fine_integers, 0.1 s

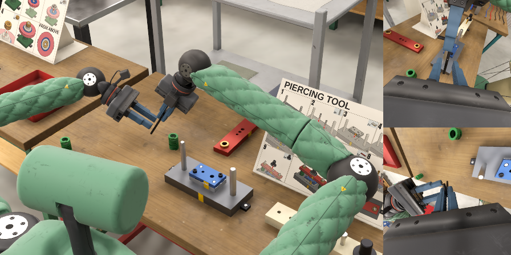R 673 261 214, -11 49 -87, 8 -86 -50, 5. L 659 299 190, 18 -85 -50, -98 -20 0, 26. Camera -406 -551 1149, 67 45 -59, 52 -85 -4
67301,26064,21405,-26177,-1399,1248,531,65923,29866,19030,17717,-14366,10192,2574

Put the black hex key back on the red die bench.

67065,26951,21836,-26150,-1402,1243,0,65911,29889,19024,17711,-14383,10198,2574
